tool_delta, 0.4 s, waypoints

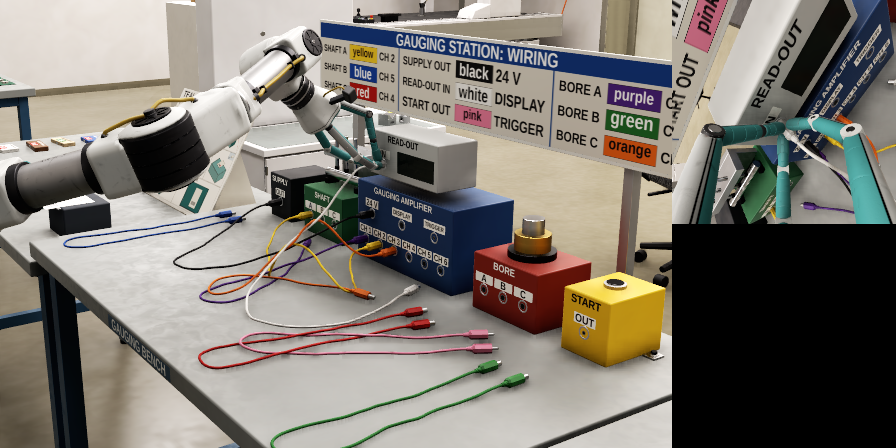R 70 391 1732, 64 65 41, -55 76 -35, 5, tips 0 -5 196, 10 4 198, -10 5 198. Base. Camera 1447, 0 28 96, 100 1 0

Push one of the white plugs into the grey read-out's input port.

R500501499500500500495t500503500i490498497m509497497 B500500500
